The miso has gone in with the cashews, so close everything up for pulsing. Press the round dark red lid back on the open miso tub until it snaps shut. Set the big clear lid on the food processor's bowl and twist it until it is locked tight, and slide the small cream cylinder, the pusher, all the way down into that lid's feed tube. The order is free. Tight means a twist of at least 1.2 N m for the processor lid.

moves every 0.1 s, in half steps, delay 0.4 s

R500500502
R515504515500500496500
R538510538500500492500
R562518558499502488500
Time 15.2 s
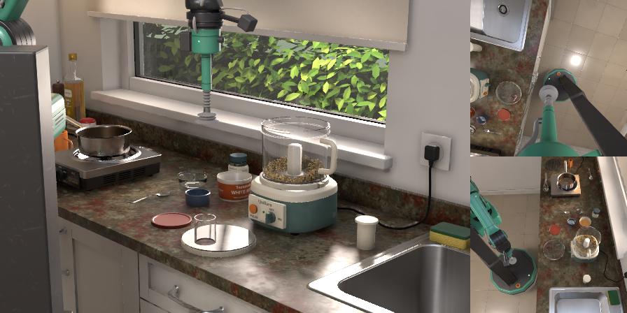C515 R489578606500600499454499411040e420471620

R577522571499502484500
R583524577501504482500
R583524579503506480500
R583524577505508480500
R583524575507508482500
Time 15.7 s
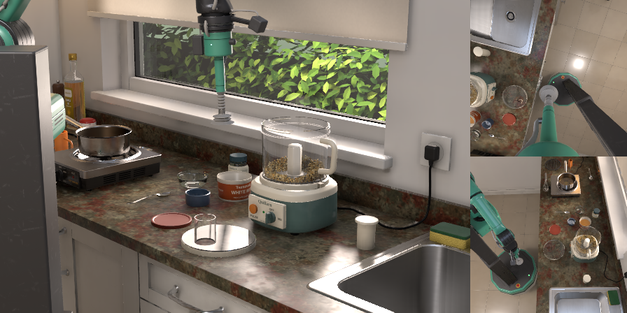C515 R498580614506600499454501411040e424472621

R583524575507508482500
R583524577509510481500
R583522577511510481500
R583522577511512481500
R581522575511512481500
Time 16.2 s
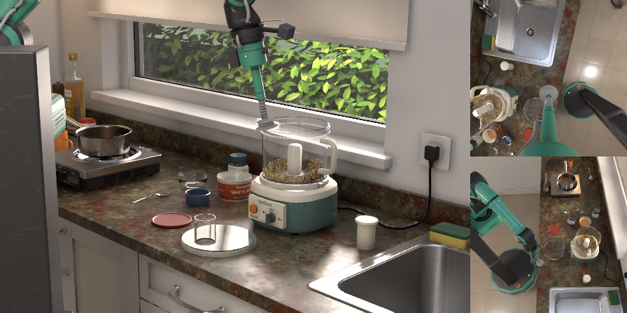C515 R520587634521598501449512415040e435479628

R581524575513512481500
R581524575515512483500
R581522575515512483500
R581522573517512483500
R581522573517514483500
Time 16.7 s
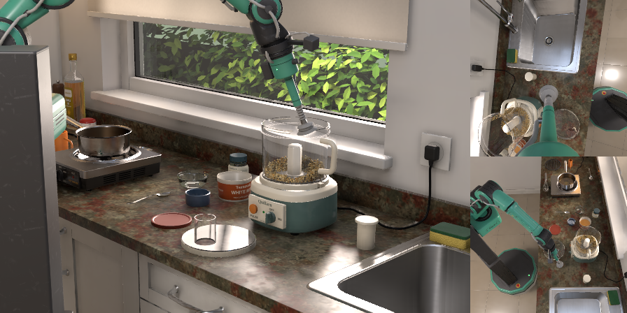C515 R542593653536593506444526422040e447490636

R572522568517512485500
R562516558515510487500
R540510536509506491500
R515502515
R500496502502500498500
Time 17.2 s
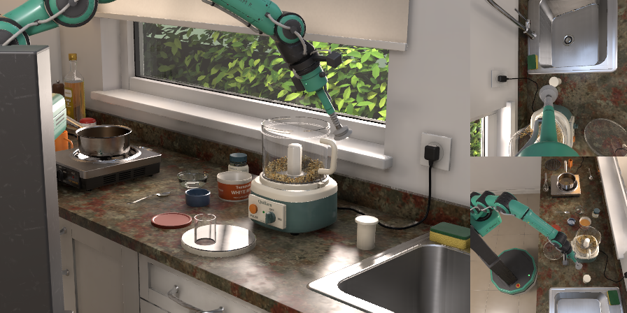C515 R564600673549586513440544433040e458507644

hold
hold
R498502498
R498512500e500514500
R498526500e500528500
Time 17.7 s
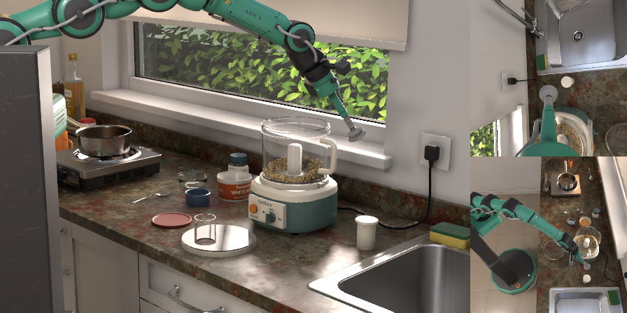C515 R571602679553583516440551438040e462518647

R496538500e500540500
R498544500e500546500
R498554500e502552502
R498546500e502544502
R498536500e500538500
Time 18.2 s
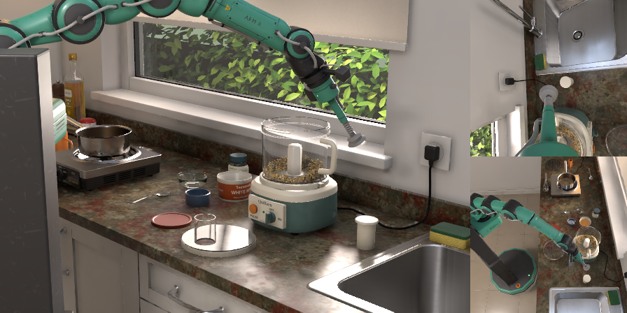C515 R571606679553583516440551438040e462521647

R498532500e500536500
R496534498e500536500
R496534498e500536500
R498538500e500540500
R498534500e500538500
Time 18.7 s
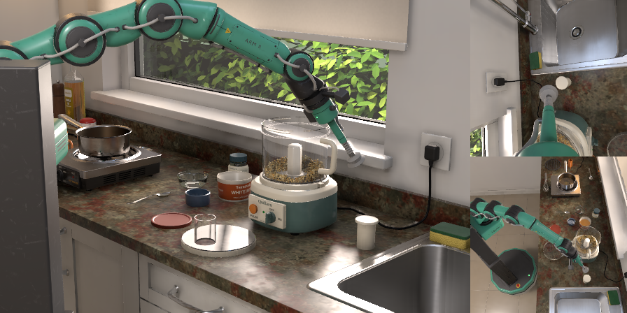C515 R571618679553583516440551438040e463532647

R498534500e500538500
R498534500e500538500
R498534500e500538500
R498530500e500536500
R496534500e500538500
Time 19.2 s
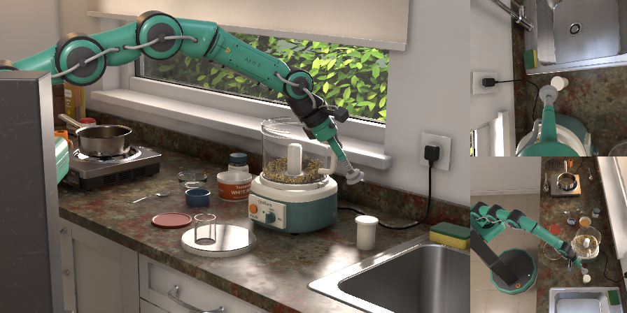C515 R571628679553583516440551438040e463542647

R496538500e500540500
R498532500e500538500
R498522500e498530500
hold
hold
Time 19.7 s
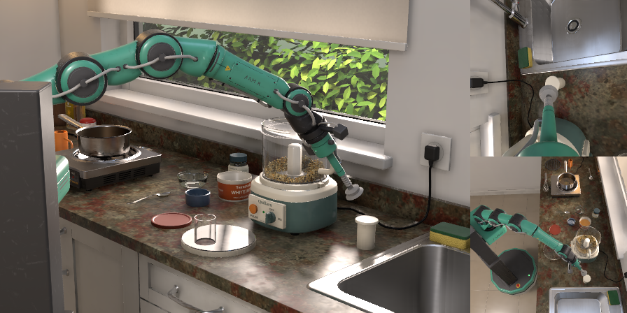C515 R571637679553583516440551438040e463551647

hold
hold
hold
R514510501500502500460
R530522504
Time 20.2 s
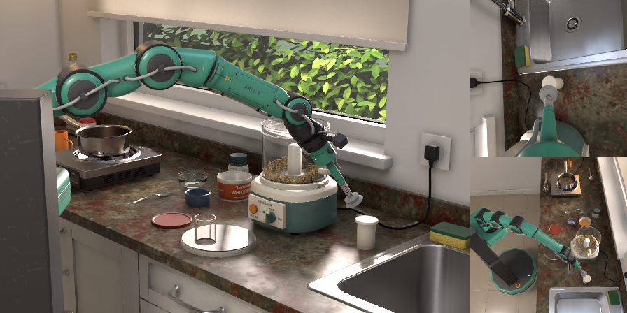C515 R571641679553583516440551438040e462557647

R534534504
R528530504
R516526503
R504522502
R498518498
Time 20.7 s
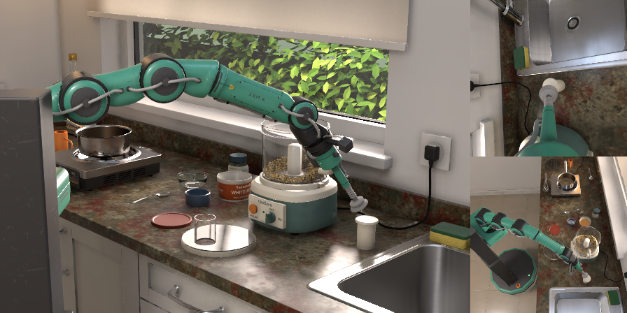C515 R575644680553583516439550439000e464563647

R492516499500500498500
R488514497
R486512497
R486510495
R488506497
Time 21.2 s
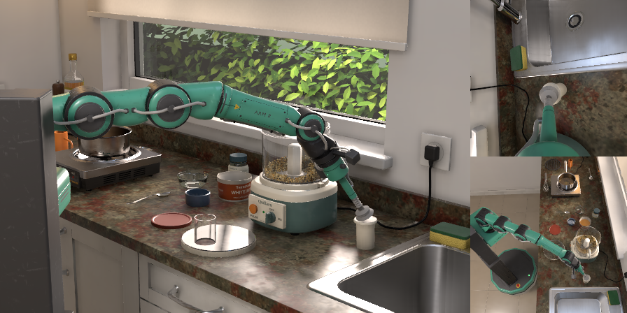C515 R578651680553583516439551439000e466577648

hold
hold
hold
R508506503
R506506504
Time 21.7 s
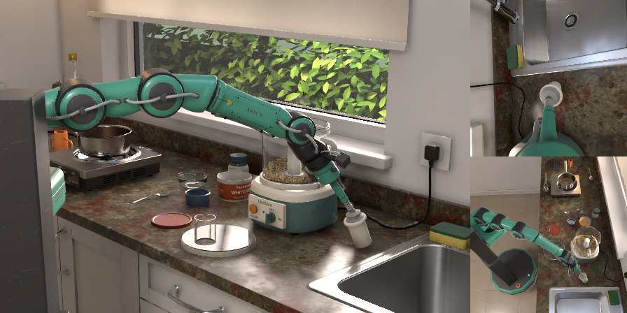C515 R573652678554583516439551439000e466572647

hold
R506504504
R506490504
R502472502
R494446498502500494500
R480432495503500492500
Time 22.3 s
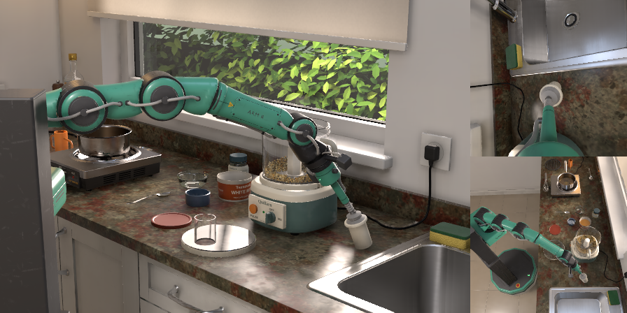C515 R574653679553583515439551439000e466573648

R467422492503500490500
R465424490501500490500
R470436494501500492500
R478452497502500494500
R490476499
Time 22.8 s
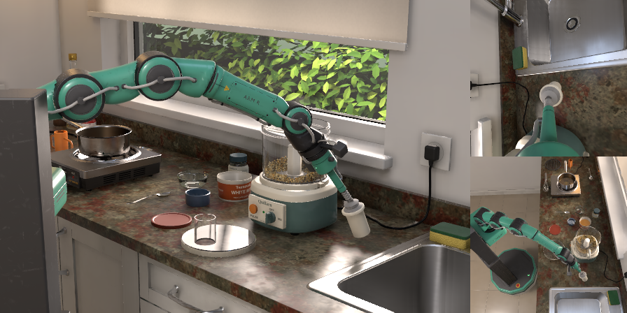C515 R571643678556582516440553439000e463560647

hold
R506502502
hold
R500500504
R474500506500498502500
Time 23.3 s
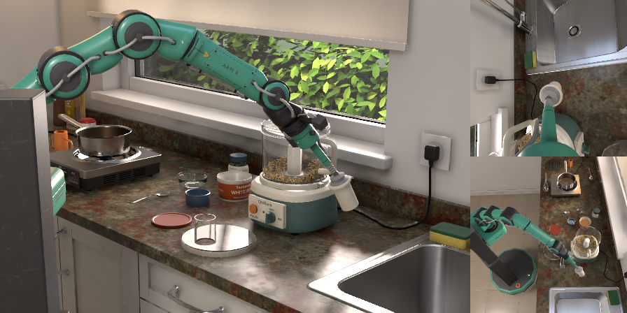C515 R563628676560578517444557440000e455541644

R444500507499496508500
R420498509495494514500
R404500510493494518500
R398498510493494518500
R396498510493492518500
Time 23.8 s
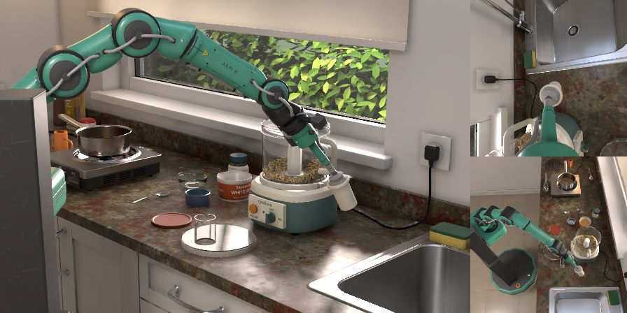C515 R561628676559579518443556440000e454540644

R398498508493492518500
R398498508493492518500
R398500508493490518500
R398498510493490518500
R400498510493490518500
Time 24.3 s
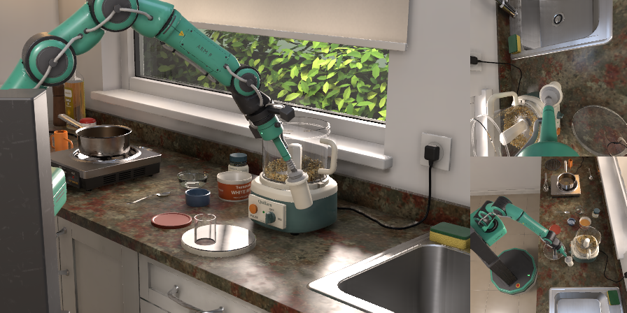C515 R536627678546587516439544434000e442527644

R400500510493488518500
R408508510495488514500
R418514509497490510500
R430520506496492506500
R446520505498492502500
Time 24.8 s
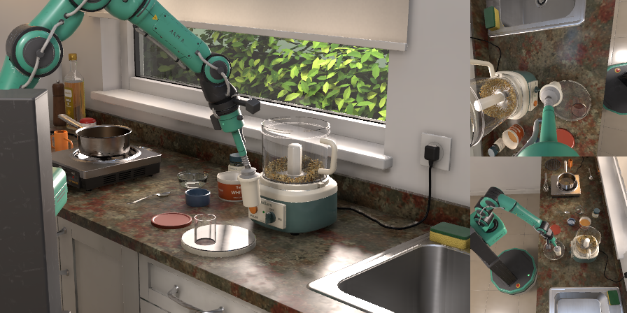C515 R509626679530595513439529426000e430517644

R470514506
R492506504
hold
hold
hold
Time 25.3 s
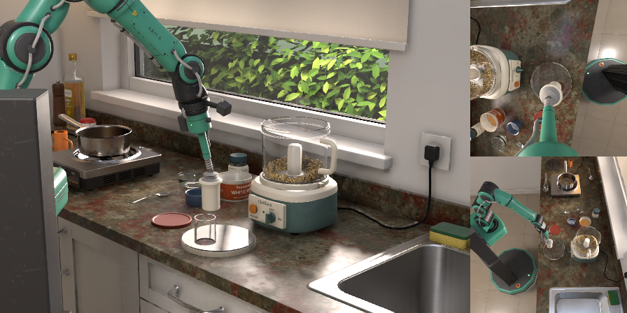C515 R488630681520597511444521420000e422513643

R502500502
R504500504
hold
hold
hold
R500514502
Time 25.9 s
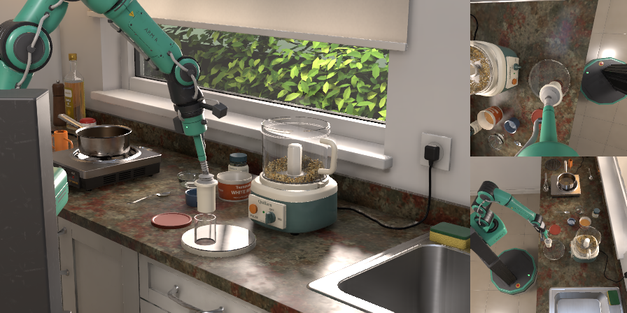C515 R487630681520597511444521420000e421513643

R498526500
R498534500500498500500
R500532502
R502540502
R502548502
R502552502
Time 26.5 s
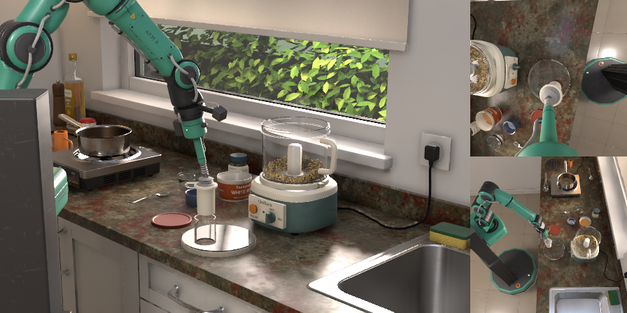C515 R487633681520597511444521420000e422514644

R502552502
R502546502
R502536502
R502520502
hold
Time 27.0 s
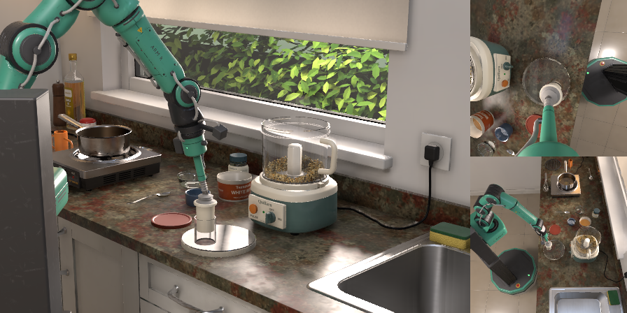C515 R486644681519598511445520419000e428518647

R502506502
hold
R502506502500500500530
hold
hold
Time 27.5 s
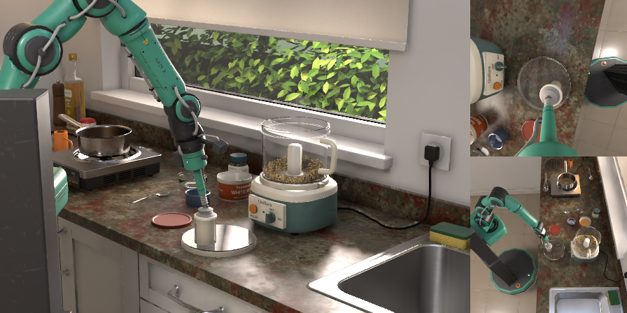C515 R486650681519598511445520419000e432521649

hold
R498494500
R490472499502502500500
R480452501502506500500
R463454520504516498500
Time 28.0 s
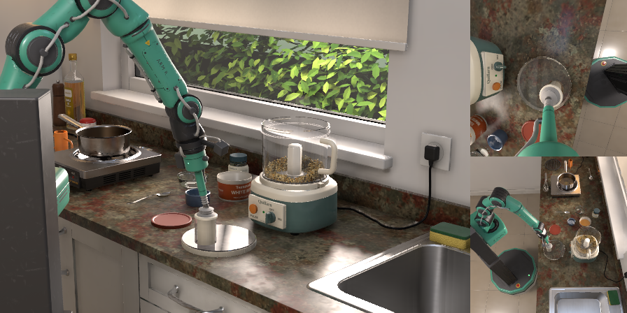C515 R487651681519598511445520419040e432522649

R448470541506524496500
R441490556510530495500
R442502562512534497500
R442508562514534497500
R442506562514534497500
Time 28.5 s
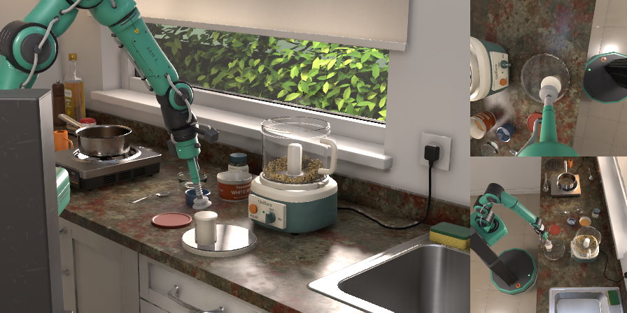C515 R481643684521597512439522424040e425517647

R440506562516534497500
R442506562518534499500
R442508560520532501500
R445510558520532501500
R457526555518530501500
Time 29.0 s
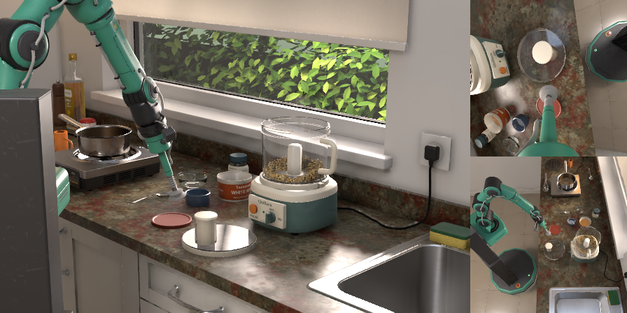C515 R466644699529595514421532447040e416515653

R475546552516526501500
R496556538512518501500
R509554523506510502500
R511532509
R506512502502502500500
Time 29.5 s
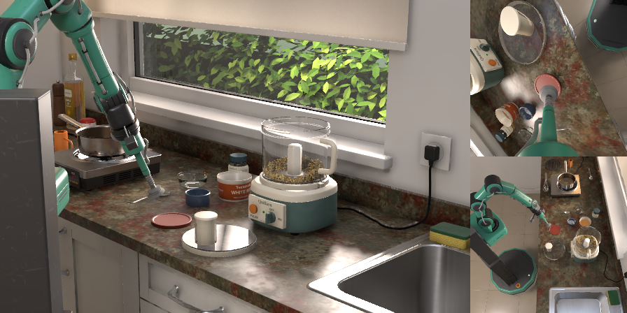C515 R453648714535592520411539476040e408520657

hold
hold
R508516501500500500460
R514536503500502500500
R516542505
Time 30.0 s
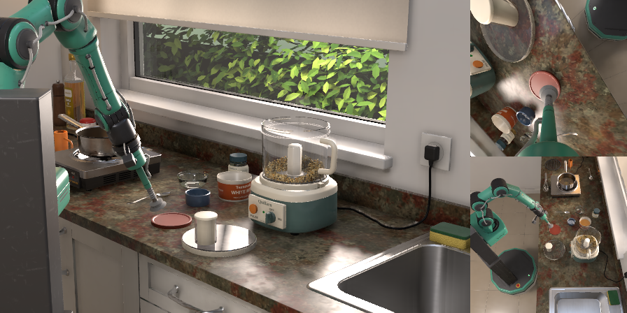C515 R454657719536591521409539484040e409530663

R514532505
R510524503502502500500
R508520503
R508520503
R508518501
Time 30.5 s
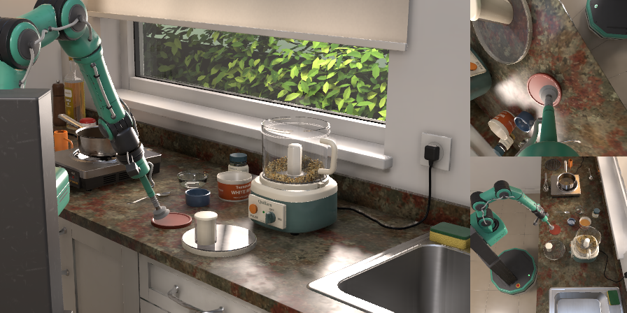C515 R456664720536591521409539485000e411534666

R504514500
hold
hold
hold
hold
